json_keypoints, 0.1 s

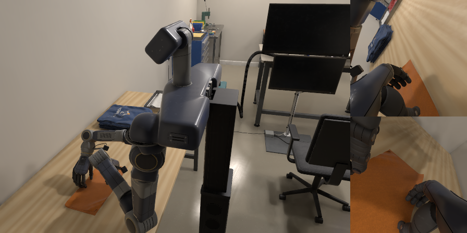R 544 -30 17, 0 1 -100, -2 100 1, 46, tips 15 16 124, 21 77 125, 4 77 125, -13 77 122, -28 79 110. L 397 -28 83, 24 3 -97, -2 100 2, 54, tips 15 -13 124, 21 -81 125, 4 -82 125, -13 -82 122, -27 -83 109. Base. Camera -158 763 927, 24 -84 -48, -96 -27 -1
{"right": {"points": [544.1, -31.7, 137.4, 544.2, -63.0, 16.9, 543.2, 2.8, 17.8], "thumb": [15.2, 16.5, 124.3], "index": [21.0, 77.4, 125.2], "middle": [3.7, 77.1, 125.0], "ring": [-12.8, 77.3, 121.9], "little": [-27.7, 79.4, 109.6]}, "left": {"points": [367.8, -30.9, 199.1, 395.7, 9.0, 83.4, 397.3, -64.7, 81.8], "thumb": [14.7, -12.5, 124.0], "index": [21.2, -80.9, 125.2], "middle": [4.0, -81.5, 125.2], "ring": [-12.7, -81.8, 121.8], "little": [-27.3, -83.5, 109.1]}, "base": [0.0, 0.0, 0.000]}

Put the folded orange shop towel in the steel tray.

{"right": {"points": [544.1, -32.0, 134.9, 544.2, -63.2, 14.5, 543.2, 2.6, 15.4], "thumb": [15.3, 16.6, 124.3], "middle": [3.7, 77.2, 125.0], "ring": [-12.4, 76.8, 121.8], "little": [-27.2, 79.1, 109.6]}, "left": {"points": [367.6, -30.9, 199.1, 395.6, 9.0, 83.4, 397.2, -64.6, 81.8], "thumb": [14.8, -12.6, 124.0], "middle": [4.0, -81.6, 125.2], "ring": [-12.7, -82.2, 121.8], "little": [-27.3, -83.4, 109.1]}}
